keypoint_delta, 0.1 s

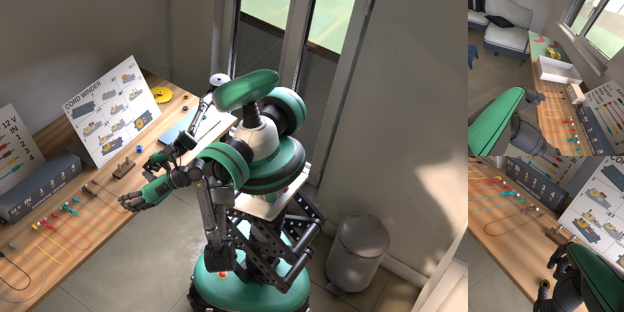R -185 1574 1381, -6 98 -21, -96 0 28, 20, tips 17 22 107, 17 71 108, 6 44 74, -10 40 66, -21 39 60. L -217 1264 1062, -68 53 50, 50 -15 85, 96, tips 15 12 123, 21 -106 124, 4 -106 125, -13 -107 122, -28 -104 102. Base. Camera 1613, 6 72 69, 100 -8 0

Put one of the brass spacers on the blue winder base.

R500512500500500500500500499t500500500i500501500m500500500r500500500l500500500 L500500500500500500500500500 B500500500
